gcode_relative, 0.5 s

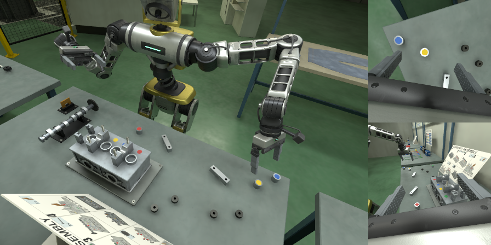R 299 -176 296, 30 95 -10, 94 -27 21, 110. L 280 568 140, 20 26 -94, 85 -52 4, 110. Base. Camera 788 447 681, -68 -27 -68, -44 89 9

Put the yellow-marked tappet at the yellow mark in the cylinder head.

T2 G91 G1 X-7.2 Y5.8 Z0.0 A1.4 B1.3 C-0.2 S110.0
